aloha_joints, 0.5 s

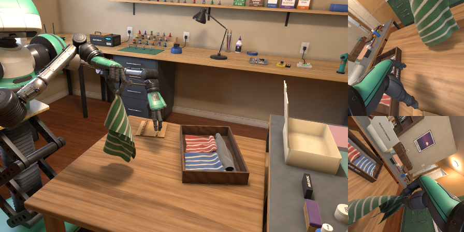R joints 87 10 -60 100 20 -105 40, 568 17 1096, 36 -29 -89, 92 24 30, 0, tips 15 39 124, 24 52 126, 6 53 125, -10 43 55, -22 42 51. L joints 60 55 -46 89 79 -67 -20, 583 264 873, -3 4 -100, -73 68 5, 96, tips 15 12 123, 23 -106 124, 6 -106 125, -10 -40 66, -21 -39 60. Torso joints 215. Base. Camera 1109 -728 1425, -36 84 -42, 91 41 4
[1.056, 0.952, -0.805, 1.557, 1.373, -1.173, -0.347, 1.00, 0.015, 0.012, 0.123, 0.023, -0.106, 0.124, 0.006, -0.106, 0.125, -0.010, -0.040, 0.066, -0.021, -0.039, 0.060, 1.526, 0.182, -1.040, 1.742, 0.358, -1.836, 0.696, 0.00, 0.015, 0.039, 0.124, 0.024, 0.052, 0.126, 0.006, 0.053, 0.125, -0.010, 0.043, 0.055, -0.022, 0.042, 0.051, 0.215, 0.000, 0.000, 0.000]

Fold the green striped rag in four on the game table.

[0.999, 1.066, -0.755, 1.602, 1.459, -1.158, -0.373, 1.00, 0.015, 0.012, 0.124, 0.024, -0.105, 0.125, 0.006, -0.106, 0.125, -0.010, -0.040, 0.066, -0.021, -0.039, 0.060, 1.621, 0.126, -1.135, 1.639, 0.405, -1.812, 0.787, 0.00, 0.017, 0.056, 0.118, 0.021, 0.042, 0.122, 0.005, 0.048, 0.122, -0.010, 0.044, 0.055, -0.022, 0.041, 0.052, 0.215, 0.000, 0.000, 0.000]
